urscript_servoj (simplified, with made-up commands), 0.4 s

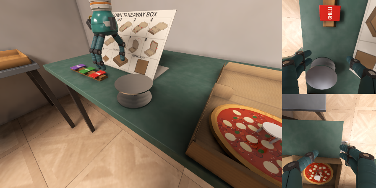R joints 94 108 -88 125 101 -76 -144, 338 -401 174, 1 0 -100, -100 1 -1, 54, tips 0 -36 145, 12 35 146, -12 35 146. L joints 114 79 -121 105 -74 57 35, 448 331 106, 1 -3 -100, 100 -6 1, 90, tips 0 54 145, 12 -53 147, -12 -53 146. Torso joints 471. Base. Head 31 38. Camera 182 45 235, 68 41 -61, 51 -86 0
right: servoj([1.6416, 1.8919, -1.5332, 2.1810, 1.7633, -1.3196, -2.5201])
right: rq_move(145)
right: set_thumb([0.000, -0.036, 0.145])
right: set_index([0.012, 0.035, 0.146])
right: set_middle([-0.012, 0.035, 0.146])
left: servoj([1.9897, 1.3832, -2.1103, 1.8411, -1.2842, 0.9951, 0.6034])
left: rq_move(73)
left: set_thumb([0.000, 0.054, 0.145])
left: set_index([0.012, -0.053, 0.147])
left: set_middle([-0.012, -0.053, 0.146])
set_torso([0.471])
set_base([0.000, 0.000, 0.0000])
set_head([0.5398, 0.6546])

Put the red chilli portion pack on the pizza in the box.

right: servoj([1.6436, 1.8937, -1.5315, 2.1820, 1.7641, -1.3214, -2.5200])
right: set_thumb([0.000, -0.037, 0.145])
left: servoj([1.9672, 1.4896, -2.1442, 1.7284, -1.2513, 1.0237, 0.3931])
left: rq_move(72)
